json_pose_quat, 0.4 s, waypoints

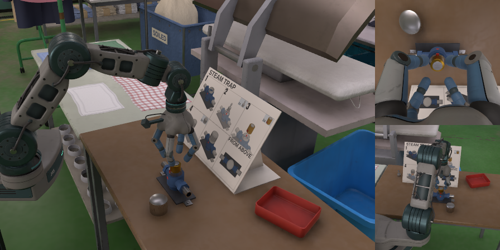R 561 -10 131, 0 -1 -100, 30 95 -1, 52, tips 0 -35 158, 35 0 157, 0 35 157, -35 0 157. Base. Camera 565 -1011 799, 3 87 -49, 100 -2 2
{"arm": {"position": [0.561, -0.010, 0.131], "rotation": [0.001, -0.154, -0.988, 0.003], "gripper": 0.052, "thumb": [0.000, -0.035, 0.158], "index": [0.035, 0.000, 0.157], "middle": [0.000, 0.035, 0.157], "ring": [-0.035, 0.000, 0.157]}, "base": [0.000, 0.000, 0.000]}

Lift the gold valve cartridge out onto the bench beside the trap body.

{"arm": {"position": [0.561, -0.010, 0.099], "rotation": [-0.001, -0.152, -0.988, 0.002], "thumb": [0.000, -0.036, 0.158], "middle": [0.000, 0.036, 0.157], "ring": [-0.036, 0.000, 0.157]}}
